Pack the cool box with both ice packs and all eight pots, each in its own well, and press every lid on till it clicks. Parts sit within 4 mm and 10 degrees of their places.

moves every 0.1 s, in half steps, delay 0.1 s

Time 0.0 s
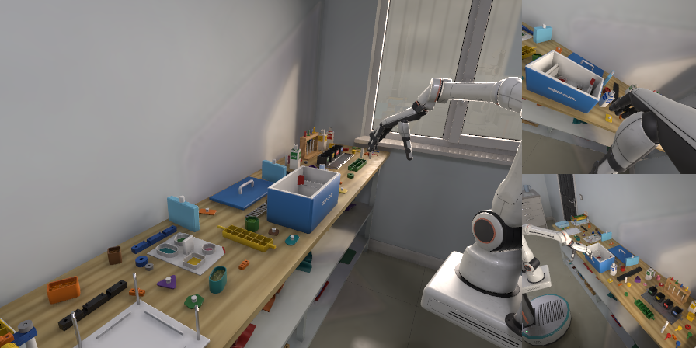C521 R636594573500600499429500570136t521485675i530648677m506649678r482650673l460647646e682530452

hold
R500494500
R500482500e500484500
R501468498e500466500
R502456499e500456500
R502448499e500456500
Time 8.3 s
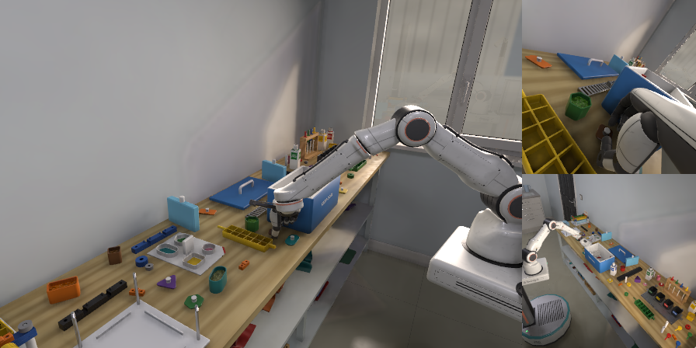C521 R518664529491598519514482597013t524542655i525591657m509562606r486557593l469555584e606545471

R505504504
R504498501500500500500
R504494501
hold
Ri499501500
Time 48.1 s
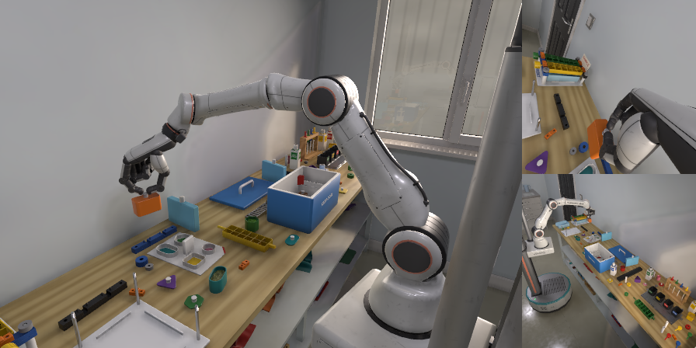C521 R421601477495600499401495487000t525552655i526580657m509564589r485561579l468560572e542521430

R608500582499492496500
R608502582499492496500
R606500582499492496500
R601500576499494496500
R584500563499496496500
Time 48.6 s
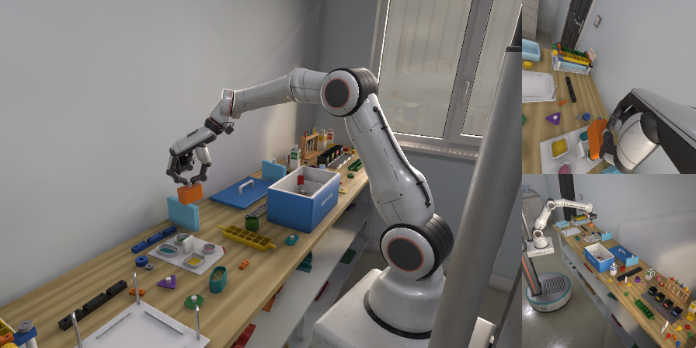C521 R449601499496600499402496480000t525552655i526580657m509564589r485561579l468560572e552519436

R562500545499496496500
R533500522
R512502508
hold
hold
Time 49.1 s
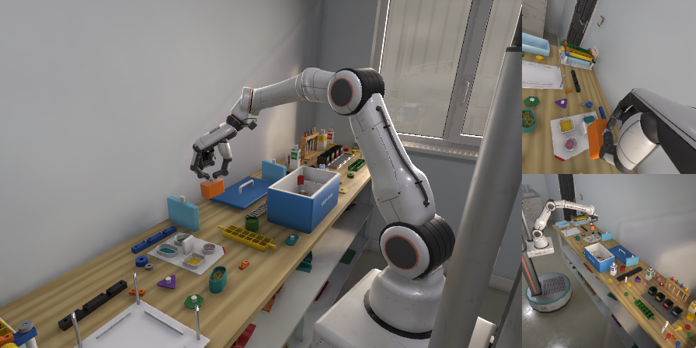C521 R460601507498600499403498478000t525552655i526580657m509564589r485561579l468560572e554519439

hold
hold
R501498498
hold
R501498498
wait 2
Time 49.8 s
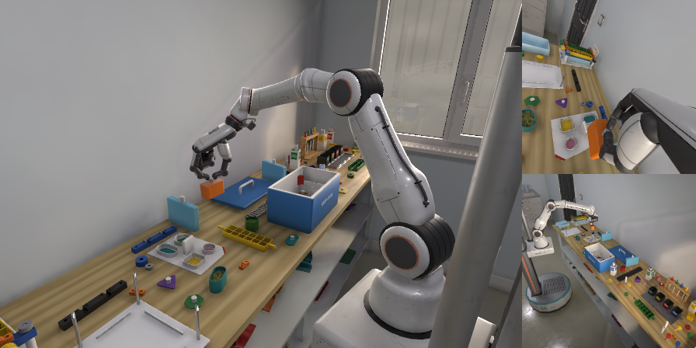C521 R460602506499600499403498478000t525552655i526580657m509564589r485561579l468560572e554519439

hold
B499497500
B497488500
B495474500
B492461499
B490451499
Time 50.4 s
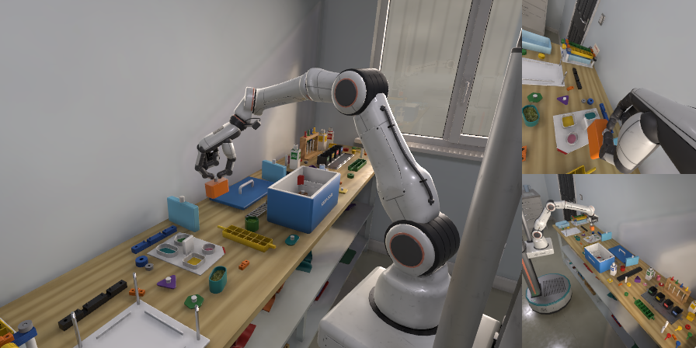C521 R465602510499600499403499478000t525552655i526580657m509564589r485561579l468560572e558519442

B488444499
B488441500
B487440499
B488442499
B489449499
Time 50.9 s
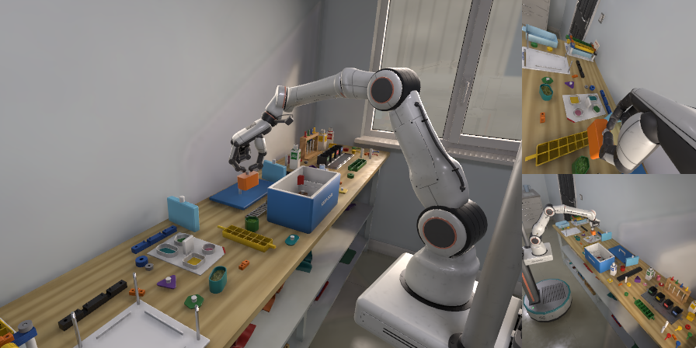C521 R495602530498600499402498478000t525552655i526580657m509564589r485561579l468560572e589519462

B491457500
B494469500
B497482500
Rt502509495
hold
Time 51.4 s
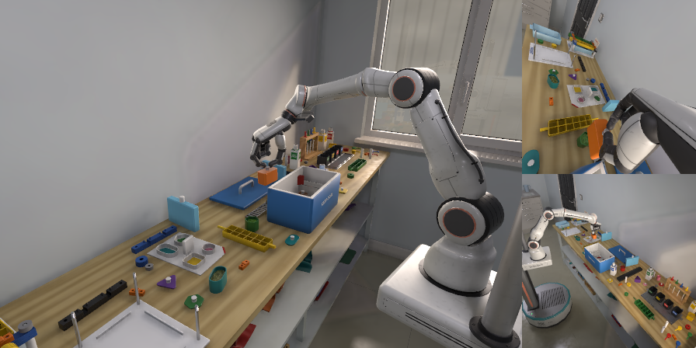C521 R508602539498600498402498478000t525552655i526580657m509564589r485561579l468560572e601520470

hold
hold
hold
hold
hold
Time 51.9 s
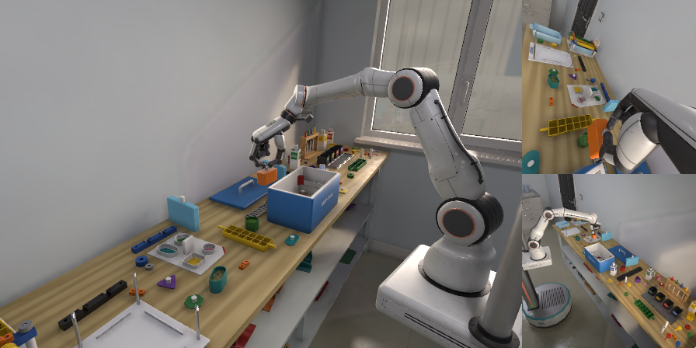C521 R507602538498600499402498478000t525552655i526580657m509564589r485561579l468560572e601519470

R523498515
R547498534500498500500
R574496556500496500500
R587498568499492498500
R597498575499490498500
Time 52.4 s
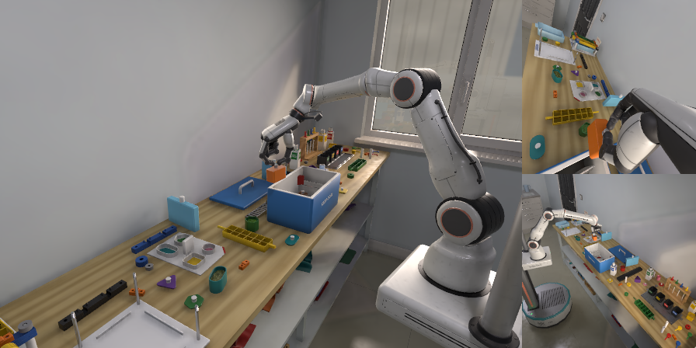C521 R518602547498600499403498476000t525552655i526580657m509564589r485561579l468560572e604520473

R601500576499488498500
R602498579501486496500
R601498578499486496500
R601502578499486496500
R601506576499488496500
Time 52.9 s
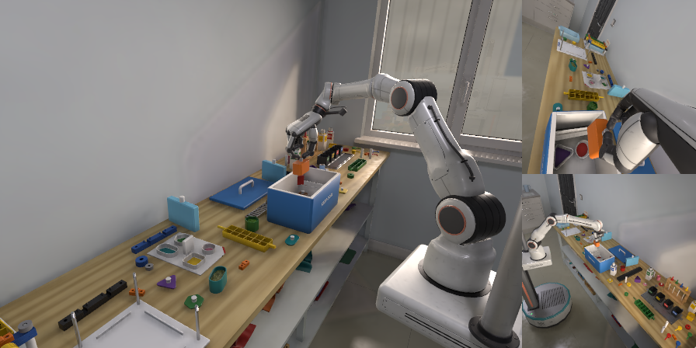C521 R548602570500600499407499463000t525552655i526580657m509564589r485561579l468560572e611531490

R594512570499490496500
R584518563501492496500
R560528546501494496500
R535530524
R516520509
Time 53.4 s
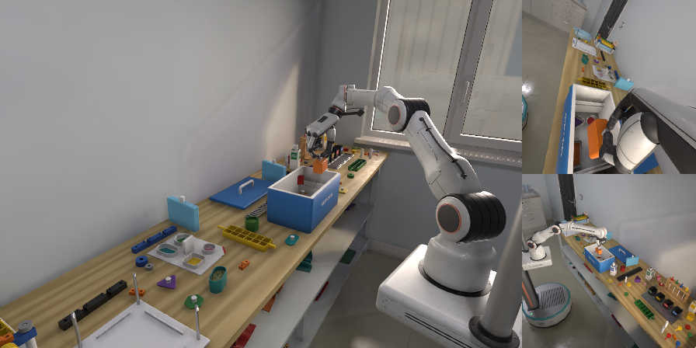C521 R567608585501600499410500457000t525552655i526580657m509564589r485561579l468560572e616544503

hold
hold
hold
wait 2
R499496498
R497496495
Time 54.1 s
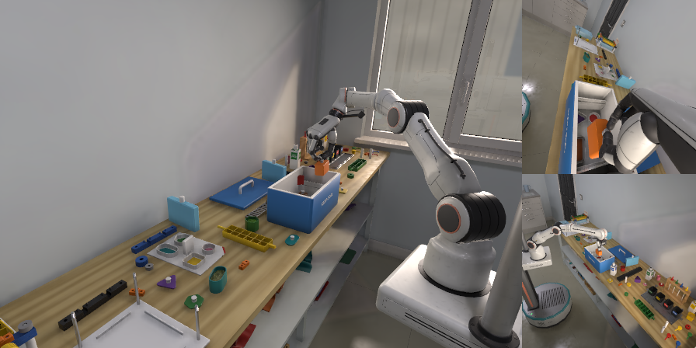C521 R567609585502600499410501457000t525552655i526580657m509564589r485561579l468560572e616545503

hold
hold
hold
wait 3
R499516498
R499538498
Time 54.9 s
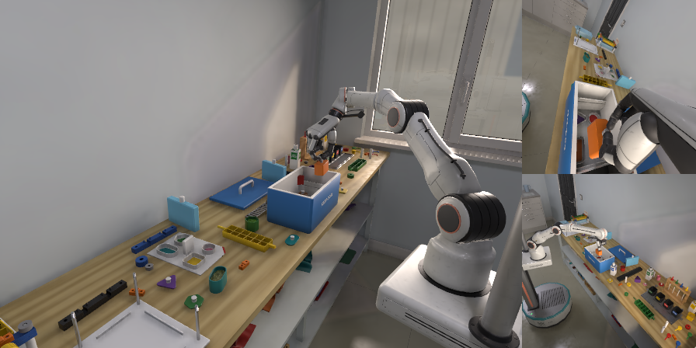C521 R567609585502600499410501457000t525552655i526580657m509564589r485561579l468560572e616544503

R499564498
R501580498500498500500
R501590498
R501592498
R501584498
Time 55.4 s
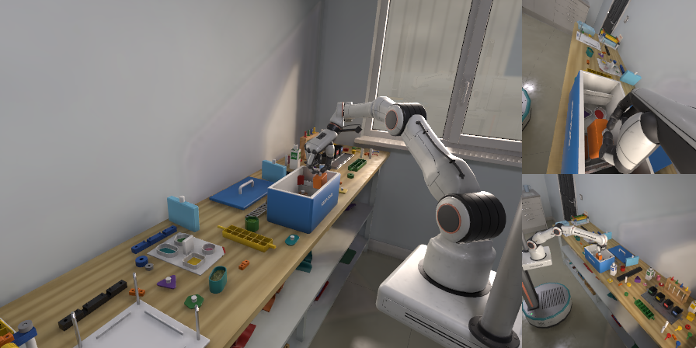C521 R567629585502600498410501456000t525552655i526580657m509564589r485561579l468560572e615549505

R501572498
R501550498
R501532496
R501512498
hold
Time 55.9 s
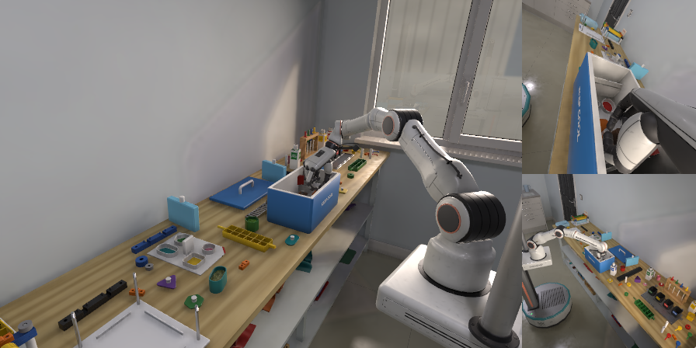C521 R567645585502600499410501456000t525552655i526580657m509564589r485561579l468560572e615552507

R501498498
hold
hold
R501498498
R501502498
R501506496
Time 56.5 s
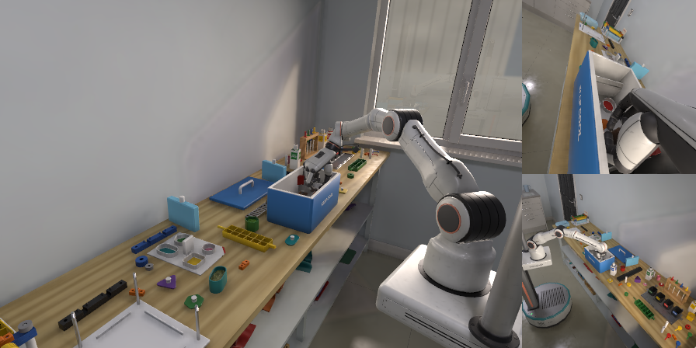C521 R567645585502600499410501456000t525552655i526580657m509564589r485561579l468560572e615552507

R501508496
R501508498
R501510498
R501510498
R501508498
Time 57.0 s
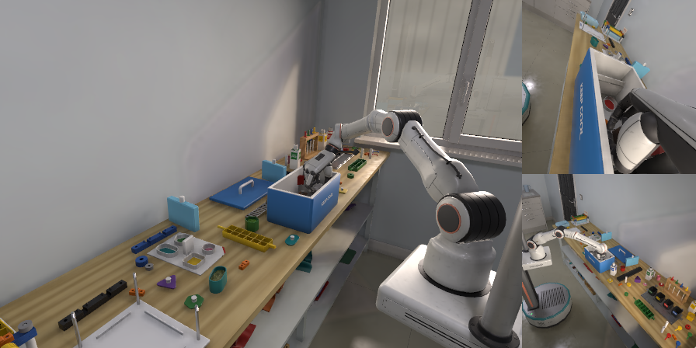C521 R567649585502600499410501456000t525552655i526580657m509564589r485561579l468560572e615553508

R501508498
R501508498
R501498498
hold
hold
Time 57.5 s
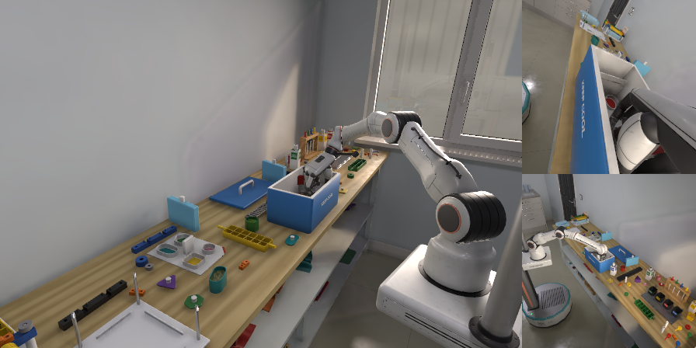C521 R567650585502600499410501456000t525551655i526579657m509564589r485561579l468560572e615554508

R501496496
hold
hold
Rt502509496i501493497
R499498498t501505498i500496498
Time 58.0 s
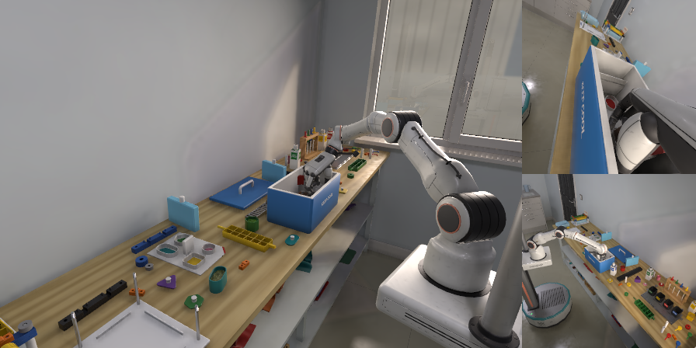C521 R567650585502600499410501456000t525551655i526579657m509564589r485561579l468560572e615554508

Rt500499500i500500499
Ri500501500
Rt500498500i500502500
Rt500497500i500503500
Rt500496500i500504500
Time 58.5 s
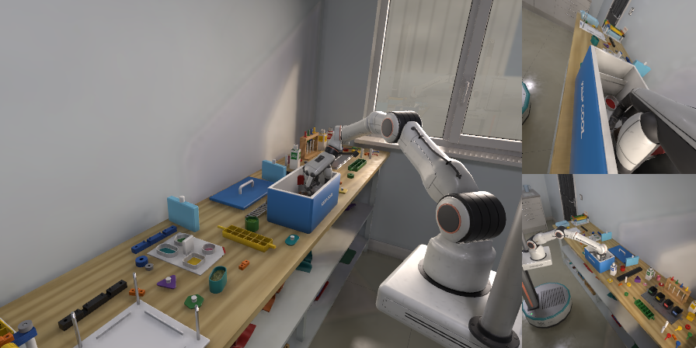C521 R567650585502600499410501456002t525550655i526581657m509564589r485561579l468560572e614554508

Rt499492501i499508500m500498506r500500504l500500503
Rt499493500i499506500m500499508r500496508l501497507
Rt499498499m500500508r500498505l502495506
Rm499500508r500498508l501497506
Rm499499507r500499507l500501504
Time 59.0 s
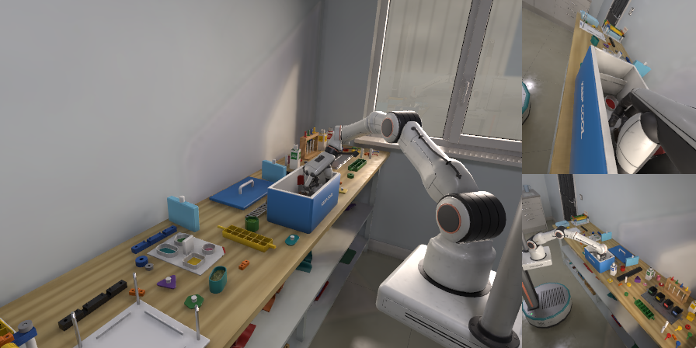C521 R567650585502600499410501456012t524542655i525589657m509563598r486559586l469556579e614554508

Rt500501500m500498505l500501504
R502496499m500500503
R506496500m500500502r500500501
R505478497l501499501
R499452496
